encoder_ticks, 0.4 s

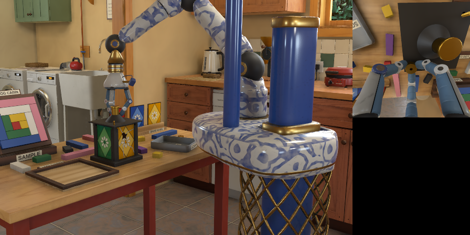R joints -24 39 37 97 -21 53 -13, 346 385 162, -8 4 -100, 16 99 2, 20, tips 0 -18 146, 15 10 146, -14 10 145. Torso joints 574. Base. Camera -1143 913 441, 87 -46 -19, -46 -89 0
1773,2487,2467,3156,1804,2651,1902,20,0,-18,146,15,10,146,-14,10,145,574,0,0,2048

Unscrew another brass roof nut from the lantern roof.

1861,2538,2606,3161,1679,2684,1382,5,0,-11,142,7,2,140,-7,3,142,574,0,0,2048
